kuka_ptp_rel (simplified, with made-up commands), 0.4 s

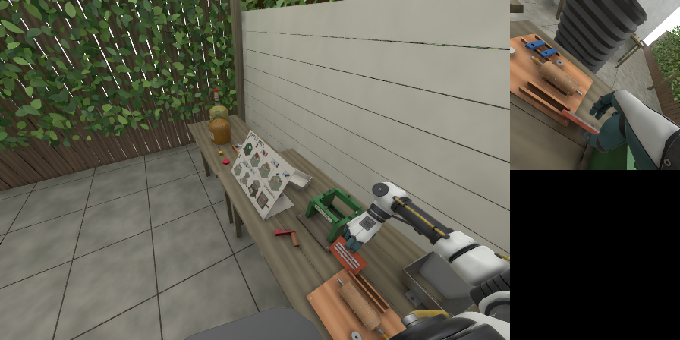R joints -5 65 89 100 -95 -106, 284 -469 875, 0 0 -100, -26 96 0, 32, tips 15 23 125, 24 70 126, 6 70 125, -10 40 66, -22 39 60. Torso joints 399. Base. Head -15 40. Camera 78 -28 1511, 74 -19 -65, -26 -97 0

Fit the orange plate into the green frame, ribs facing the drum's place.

PTP_REL {A1 1.22, A2 -3.07, A3 -2.04, A4 -3.20, A5 -1.64, A6 -1.88}
GRIP(32.2)
